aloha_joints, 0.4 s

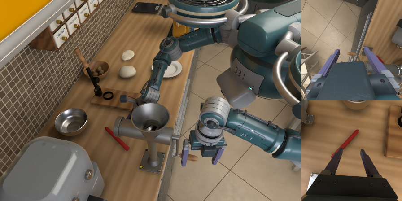R joints 65 37 -91 76 39 -67 -84, 478 -273 67, 44 -31 -84, -65 -76 -5, 57. L joints 90 28 -74 81 89 -102 116, 398 121 266, 2 -7 -100, 89 -45 5, 80. Torso joints 708. Camera 684 394 913, -32 -63 -71, -87 50 -5
[1.572, 0.493, -1.294, 1.416, 1.553, -1.778, 2.026, 1.00, 1.142, 0.638, -1.586, 1.320, 0.688, -1.166, -1.463, 0.71, 0.708]

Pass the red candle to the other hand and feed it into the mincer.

[1.572, 0.493, -1.294, 1.416, 1.553, -1.778, 2.027, 1.00, 1.105, 0.510, -1.630, 1.046, 0.656, -0.932, -1.672, 1.00, 0.708]
